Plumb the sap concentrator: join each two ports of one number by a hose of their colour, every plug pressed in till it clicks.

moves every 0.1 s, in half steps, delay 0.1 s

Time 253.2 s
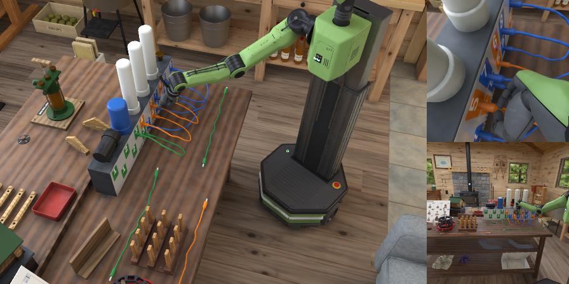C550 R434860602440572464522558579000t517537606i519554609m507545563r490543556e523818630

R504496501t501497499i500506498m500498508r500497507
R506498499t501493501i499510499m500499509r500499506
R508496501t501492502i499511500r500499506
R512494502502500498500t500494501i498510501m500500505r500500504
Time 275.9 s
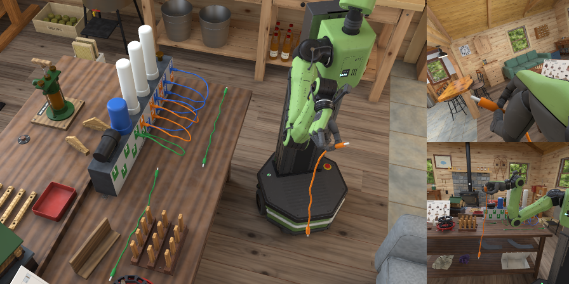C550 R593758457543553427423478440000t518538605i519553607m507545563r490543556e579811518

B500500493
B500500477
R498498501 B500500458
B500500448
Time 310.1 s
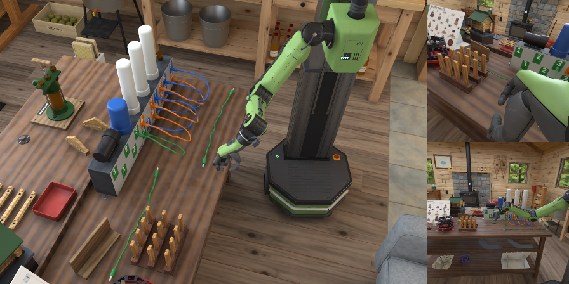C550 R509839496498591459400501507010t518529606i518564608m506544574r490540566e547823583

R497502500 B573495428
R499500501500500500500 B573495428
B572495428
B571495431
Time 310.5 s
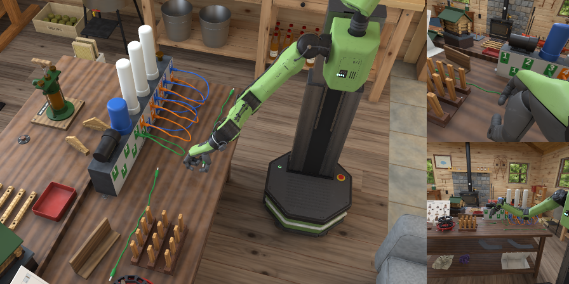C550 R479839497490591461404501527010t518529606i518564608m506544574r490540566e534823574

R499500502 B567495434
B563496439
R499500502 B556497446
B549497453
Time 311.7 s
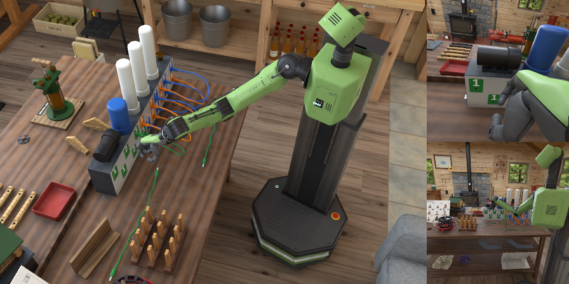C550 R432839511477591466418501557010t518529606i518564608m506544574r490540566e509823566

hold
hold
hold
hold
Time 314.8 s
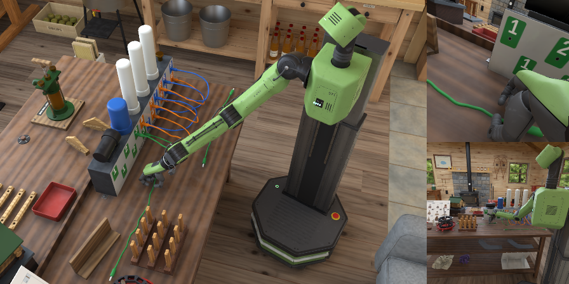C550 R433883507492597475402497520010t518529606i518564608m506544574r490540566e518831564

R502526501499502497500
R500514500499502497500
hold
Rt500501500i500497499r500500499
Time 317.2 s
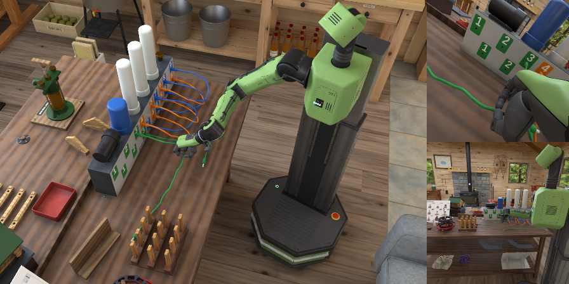C550 R468869542485599499403485518000t518539606i519553608m506545563r490543556e526831605

R561518611518498503500i502489493
R559528610515498500500
R554536602512498496500t501511494i502489493
R548542590509500493500t501511493i502488492
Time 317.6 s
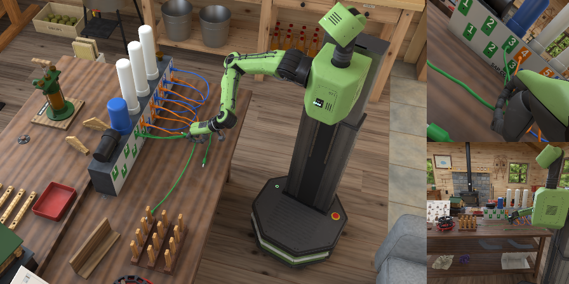C550 R481874567483598510403482514000t518539606i520554608m506545563r490543556e523807629

R538544571506504490500
R528546554504504489500t501512493
R518544535502504490500
R512538524501504492500t501511494i502490494
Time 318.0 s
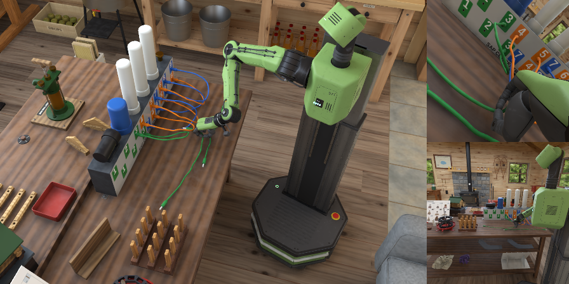C550 R487883579490599514402488516000t517539607i519553608m506545563r490543556e524801633

R506524511t501507496i501493496
Rt501506497i501494497
hold
hold
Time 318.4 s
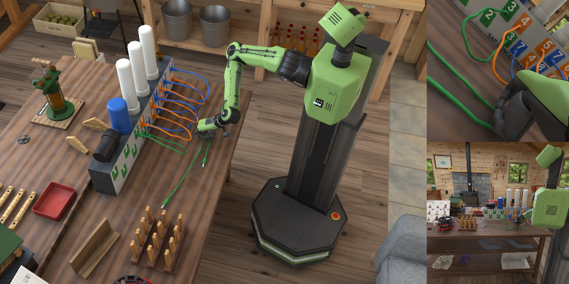C550 R488886581492599514402490517000t517539607i519553608m506545563r490543556e527803634

hold
hold
Rt500501498i500500498m500500502r500499503
Rt500492499i499510499m500499507r500499505
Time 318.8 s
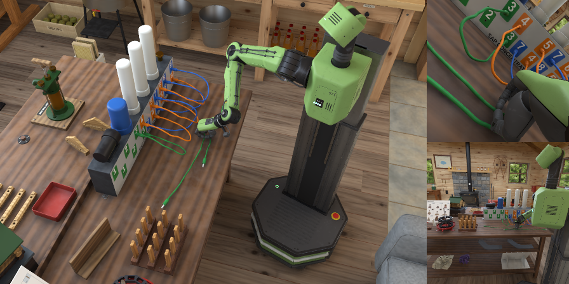C550 R488886581492599514402490517000t517538607i519553608m506545563r490543556e527803634

Rt500487500i498515500m500497508r500497509
Rt500486502i498514501m500499509r500499506
Rt500492501i499508500r500499505
Rt500496500
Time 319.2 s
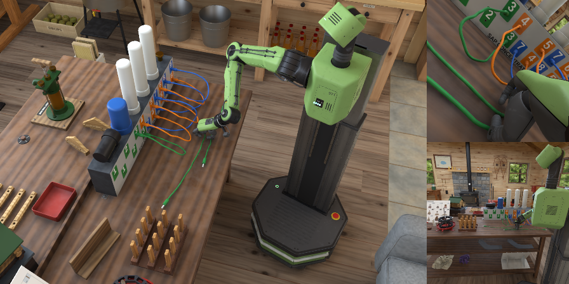C550 R488886581492599514402490517013t517527607i517567608m506542572r490541564e527803634

Rt500498499r500499502
R500496500502498501500
R500484500506494502500
R500468500511490504500
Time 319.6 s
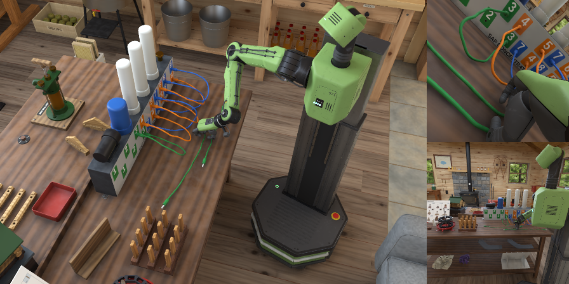C550 R488885581491598515402489515017t517524606i517569607m506543574r490540566e526802634

R501454498517484507500
R501448498519482507500
R503466499513488505500
Rt500501500
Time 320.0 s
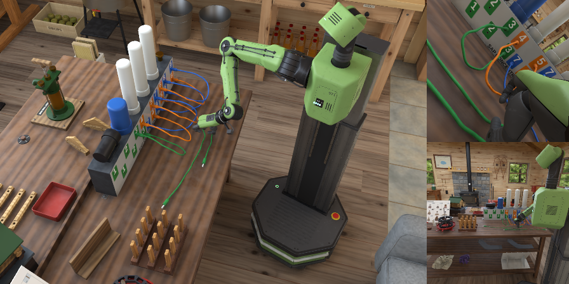C550 R488876581485596524401484503017t517524606i517569607m506543574r490540566e518793631

hold
hold
R505472487505496504500t500505500i500495500
R508446469508494507500
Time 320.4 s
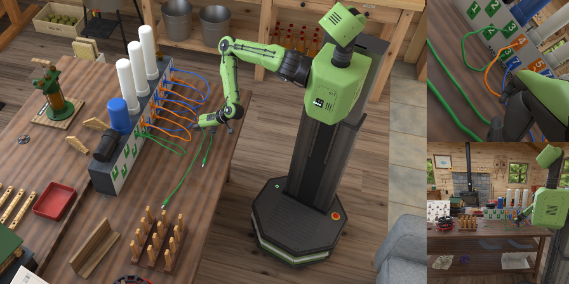C550 R488874581484595526401483502015t517526606i517568607m506543574r490540566e517793631

R495434442497500512500t500501500i500499500
R474440425484512513500t500503499i500497499m500500499r500500499
R448450416475520514500t500499500i500499500m500500501r500501500
R427460419471524512500t500502499i501494499m500500499r500500499
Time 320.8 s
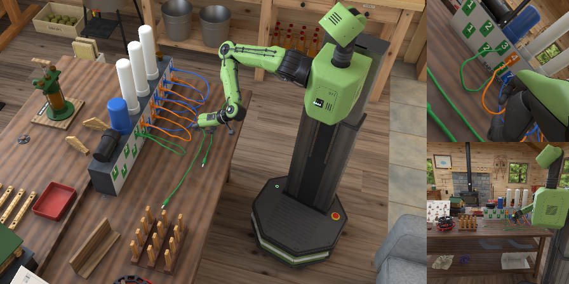C550 R485863569478595521403476507010t517529606i518565607m506543573r490540566e518799629

R411468425472526510500t500500501i500500501m500500501r500500501
R405474431475528507500t500504499i500497499m500500499r500500499
R402478439476528505500t500500501i499502501m500500501r500500501
R401482447477524504500i500501500
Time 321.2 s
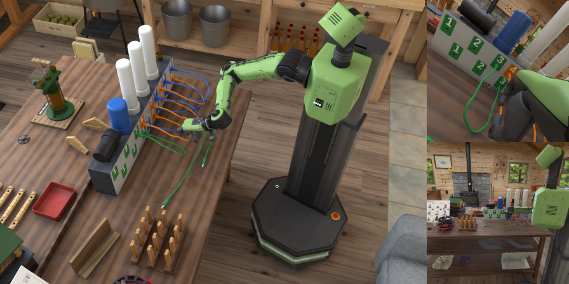C550 R467857553476597508408474530007t517531606i518562607m506543573r490540566e520817616

R410484457480520503500
R427488468484514502500t500499500
R457494485490508503500
R482498497
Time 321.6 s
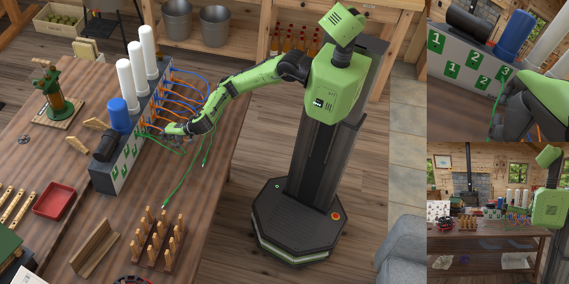C550 R451854543475597499413478545009t517530606i518564608m506543574r490540566e517824601

hold
hold
B501500501
B505500511
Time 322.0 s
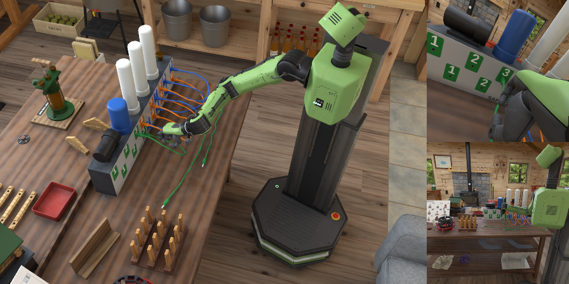C550 R450854543475597498414478545009t517530606i518564608m506543574r490540567e516824600

B512500528
R500500496 B519501547
R500500491 B523501559
B524501559
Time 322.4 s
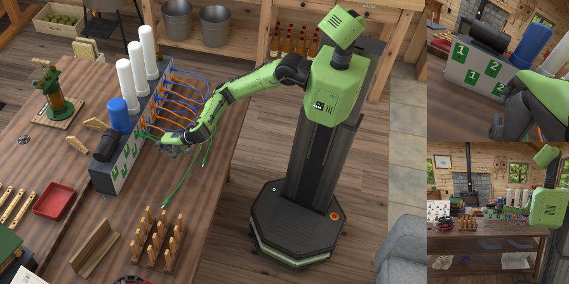C550 R450854519475597495409478535009t517530606i518564608m506543574r490540567e510824582

R503500499500500500500 B520501549
R502498504 B513501532
hold
R500498507
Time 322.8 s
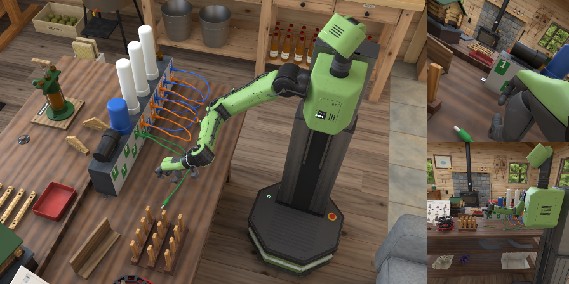C550 R452854496476597493406478526009t517530606i518564608m506543574r490540567e505824566

R501500506500500500500
hold
hold
R499500497
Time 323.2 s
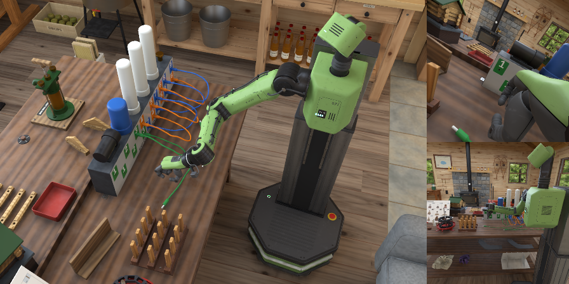C550 R452854498476597493406478526009t517530606i518564608m506543574r490540567e505824566

hold
hold
hold
hold
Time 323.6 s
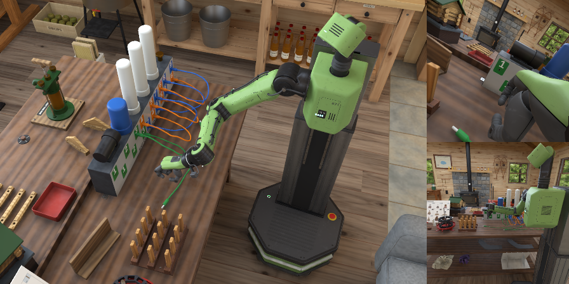C550 R452854498476597493406478526009t517530606i518564608m506543574r490540567e505824566

R501534498497502493500
R500566500495506489500
R502582501496508485500
R500576500497508486500
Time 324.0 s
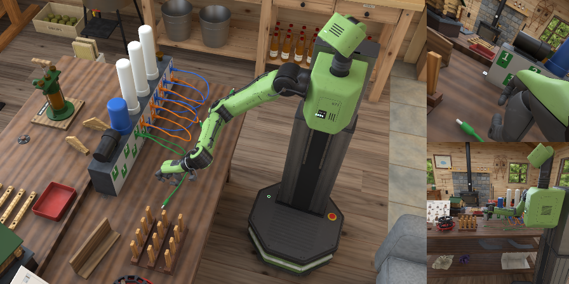C550 R452863498480598492406483529009t517530606i518564608m506543574r490540567e507827565

R501564498498506489500
R500548500498504492500
R500524500
R500508500
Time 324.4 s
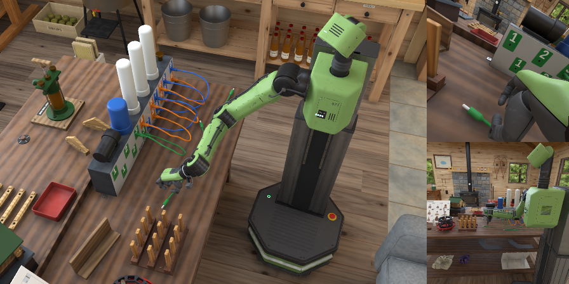C550 R453875497488599491406491533009t517530606i518564608m506543574r490540567e512832562

hold
R502500501500502500500
hold
hold
R496522488498502496500
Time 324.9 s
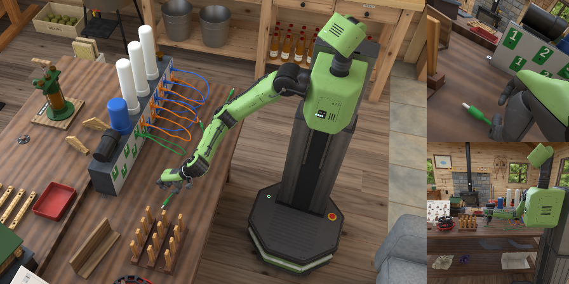C550 R453876497488599491406491534009t517530606i518564608m506543574r490540567e512832562

R492544480494504491500
R492552480495504489500
R495544489497504493500
R498534496499502494500
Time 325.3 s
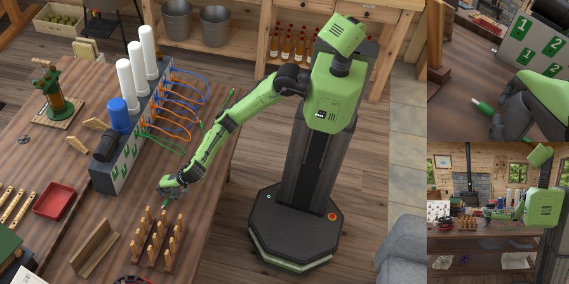C550 R451884494493599489407498536009t517530606i518564608m506543574r490540567e514834557

R500526500498502496500
R501514498499502497500
hold
hold
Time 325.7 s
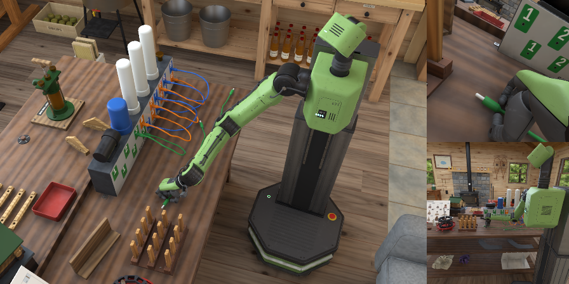C550 R452888494495599488407500538008t517530606i518564607m506543574r490540567e515835554

hold
Rt500504501i500496501
hold
Ri500496500
Rt501503500i501495500
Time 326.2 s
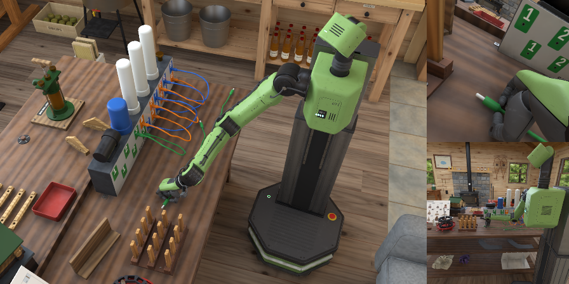C550 R452888494495599488407500538004t517533606i518561608m506543574r490540567e515835554

Ri501495500
Rt500499500i500498500
Rt501503498i501496498m500500499r500500498
Rt501509495i501492495m500500497r500500497
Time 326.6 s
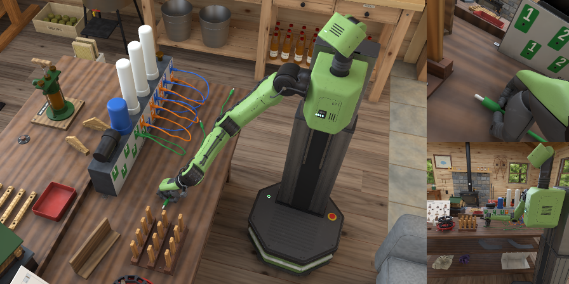C550 R452888494495599488407500538002t517534606i519558607m506543574r490540566e515835554

Rt502514492i503488492
Rt501512494i502489494m500500497r500500497
R498480506502498504500t500506498i501494498m500500497r500500497
R495448514505496511500t500503500i500496500m500500497
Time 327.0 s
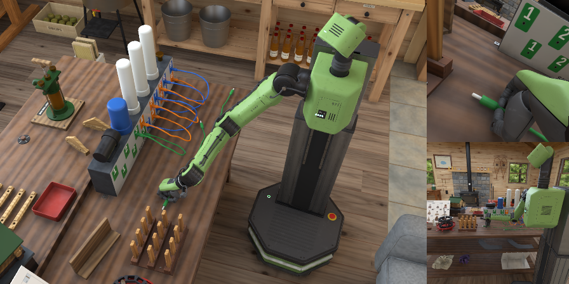C550 R451887494495599489407500537000t518538604i519555606m506543570r490540562e515835555

R500412514506490516500t500504499i501495499m500500497r500500497
R512390508507486519500t500506497i501494497m500500497
R530380491502482518500t501508496i502492496m500500497r500501497
R547384474497480515500t501510495i502490495m500500497r500501497
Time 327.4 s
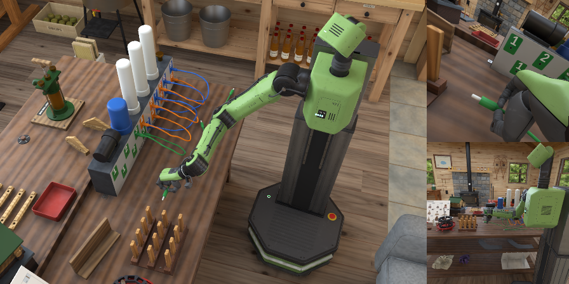C550 R452870496485598491405488530000t518537605i519555607m507543567r490540560e511831562

R558392457491478513500t501511494i502489494m500500497
R563400446486478510500t501513493i501488493m500501498r500501498
R565406440481480507500t502515492i502486492
R565410435475482505500m500501499r500501499
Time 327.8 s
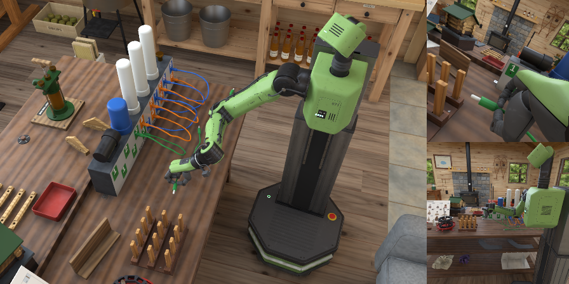C550 R465845485478595479403481516000t518538606i519554607m507544564r490542556e508828562

R563412432472482503500m500501499r500501499
R561412430468484500500i503486491
R559412431467486499500
R557410433465486498500
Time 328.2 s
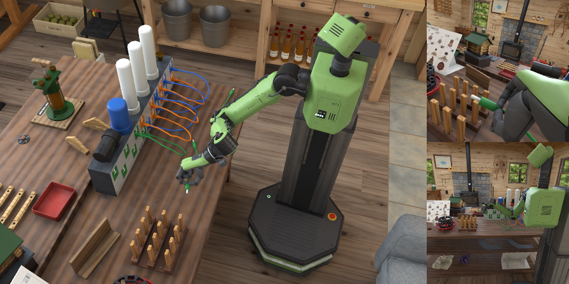C550 R478827471481588456402483509000t518537606i519554607m507545563r490543555e510831551

R557408433463486497500
R555406433462488496500
R554406435463488494500
R553404439463488494500
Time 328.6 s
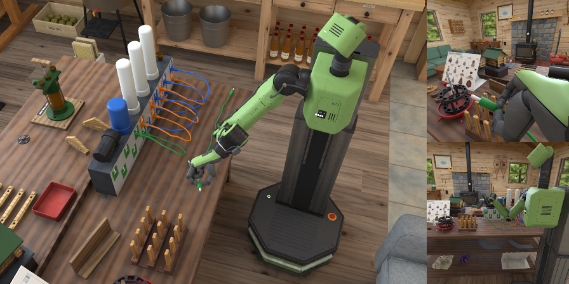C550 R489807456488574434401487504000t518537606i519554607m507545563r490543555e514832535

R554402442462488491500
R554402445463488490500
R557402447465488488500
R561402449467486488500
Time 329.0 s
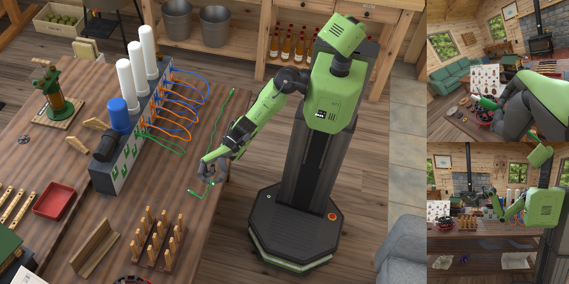C550 R499789446497558418400493499000t518537606i519554607m507545563r490543555e519830520

R564402452468486486500
R567402454470484484500
R571404456472484484500
R576406459475482483500
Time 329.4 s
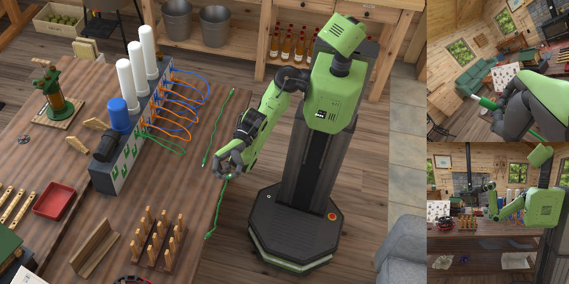C550 R514765435513536408401503487000t518537606i519554607m507545563r490543555e530820496

R579410462478480483500
R584416465482480480500
R583428469486480481500
R577444475491480484500
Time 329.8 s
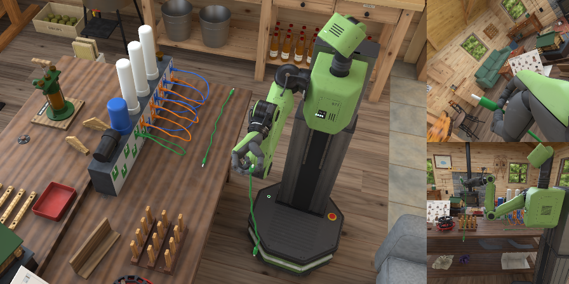C550 R531747427530521407405514473000t518538606i519554607m507545563r490543555e543809481

R558464481495486489500
R528484490499492494500
R507496497
R499500502
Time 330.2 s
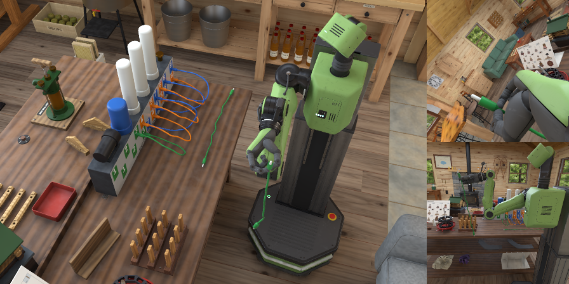C550 R539743425537518409408518466000t518538606i519554607m507545563r490543555e548804477

hold
hold
B500500498
B502500490
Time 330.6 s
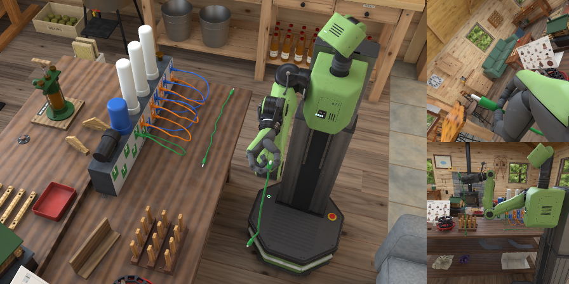C550 R539743425537518409408518466000t518538606i519554607m507545563r490543555e548804477

B504500476
B507500459
R497500501 B509500444
R496500502 B511499432
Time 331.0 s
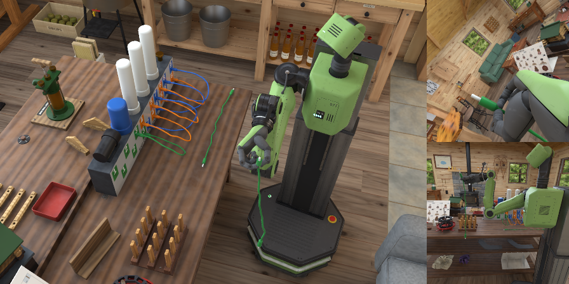C550 R529743429530518406405518473000t518538606i519554607m507545563r490543555e544804480

Rt501513493i502488493 B512499424
R499500502500500500500t501508496i502492496 B513499419
R499500502t501507497i501493497 B513499419
B513499421
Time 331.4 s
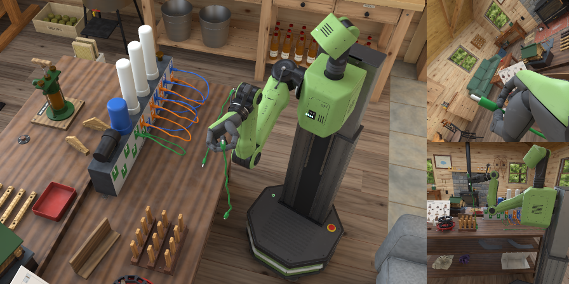C550 R504743445510518402402518493000t518537606i521554608m507545563r490543555e529804491

Ri499493496 B512499427
B510499437
B508499450
R502498500 B506500466
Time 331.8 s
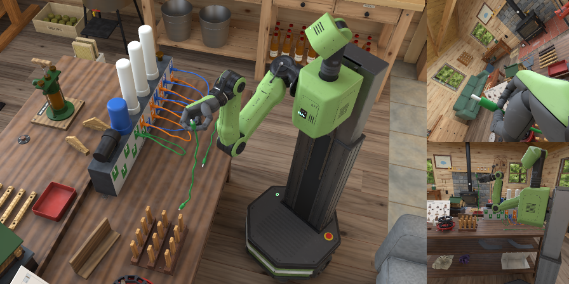C550 R483743464491518402402518512000t517537606i519554608m507545563r490543555e516804505

R502498498 B504500482
R502500496
R502500496
hold
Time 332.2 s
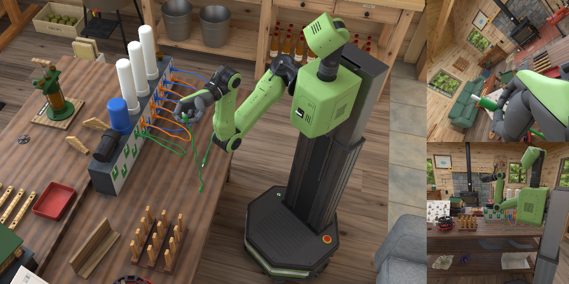C550 R478743469487518402403518516000t517537606i519554608m507545563r490543555e512804510

hold
hold
hold
hold
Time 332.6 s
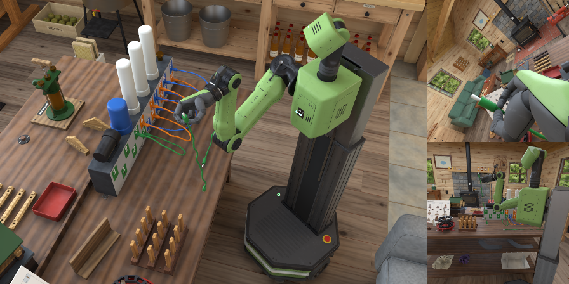C550 R479743469487518402403518516000t517537606i519554608m507545563r490543555e513804510

hold
hold
hold
hold
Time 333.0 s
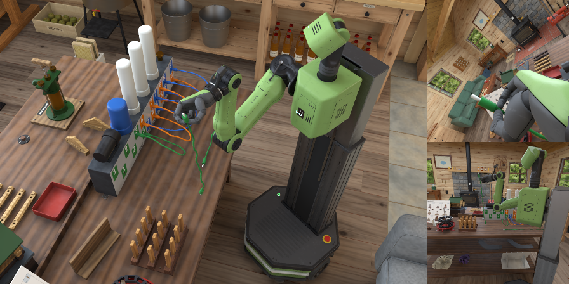C550 R479743469487518402403518516000t517537606i519554608m507545563r490543555e513804510

hold
hold
hold
R498532504504502494500
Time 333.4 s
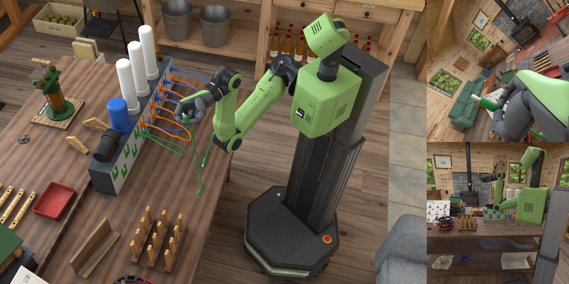C550 R479743469487518402403518516000t517537606i519554608m507545563r490543555e513804510

R496564506509502491500
R496584506511502487500
R494586506511502487500t501509496i501492496
R483594509511506483500t501510495i502491495
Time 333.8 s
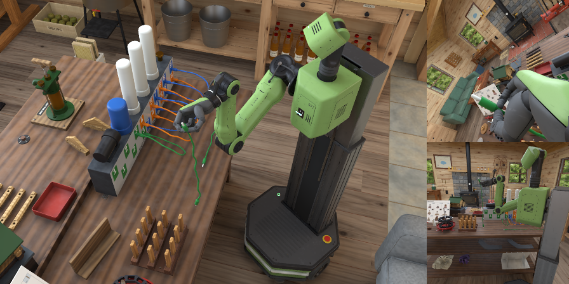C550 R478758470488525404405524519000t517537606i519554608m507545563r490543555e516814514

R469602512512510481500t501512494i502489494
R460610519512514477500t502513492i503488492
R454612526514516477500t502515491i502486491
R437596537521520484500t502516490i502485490
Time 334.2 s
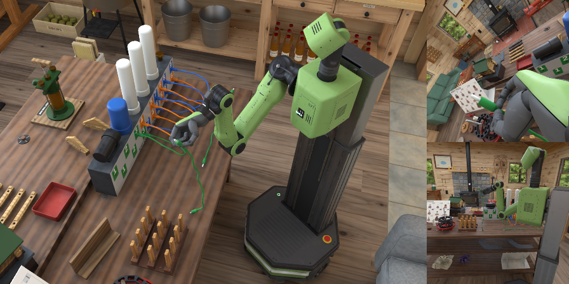C550 R472777473484533407410535528000t517538606i519554608m507545563r490543555e518823521

R416578544525520488500
R402568542521524486500
R401574534512528481500
R406582525500532478500
